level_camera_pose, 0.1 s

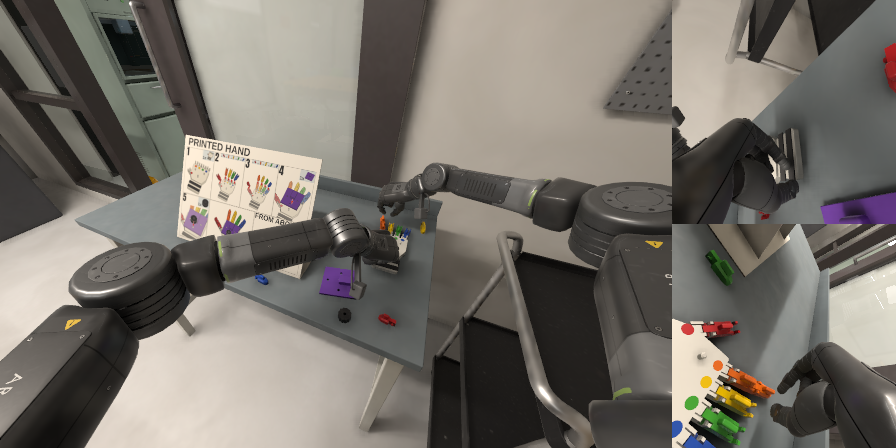R 184 424 601, 11 92 37, -91 -6 41, 5, tips 13 33 125, 15 61 126, 7 44 66, -10 42 59, -22 41 53. L 116 445 405, -5 87 48, -99 1 -11, 5, tips 15 -32 125, 15 -61 125, 6 -44 74, -10 -40 66, -21 -40 60. Base. Head -14 32. Camera 472, 2 62 78, 100 -3 0
R546606400511592537409494541005t500500500i500500500m500500500r500500500l500500500 L529611351495587548401501489005t500500500i500500500m500500500r500500500l500500500 B500500500 E500500

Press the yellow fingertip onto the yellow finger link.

R549605399519594529424495565005t501499500m500499503r500497504l500500502 L529613351494588548401500489006t501500500i499497501
